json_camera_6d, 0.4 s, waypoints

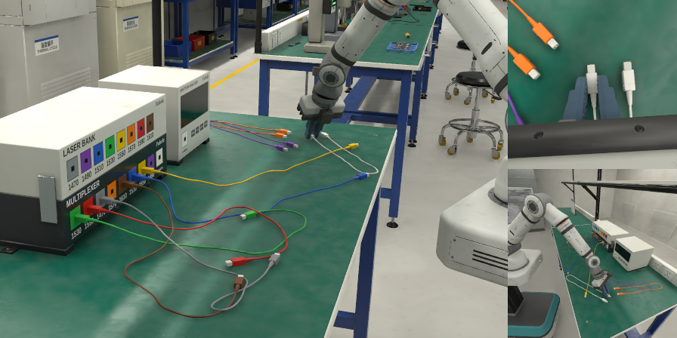R 156 -97 1881, -18 66 72, 95 -8 32, 11. Base. Camera 521, 3 -95 -32
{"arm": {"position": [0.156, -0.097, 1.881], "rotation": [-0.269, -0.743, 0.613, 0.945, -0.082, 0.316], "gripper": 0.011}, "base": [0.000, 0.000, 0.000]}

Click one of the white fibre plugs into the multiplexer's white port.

{"arm": {"position": [0.135, -0.119, 1.838], "rotation": [-0.348, -0.735, 0.582, 0.909, -0.111, 0.402], "gripper": 0.000}, "base": [0.000, 0.000, 0.000]}
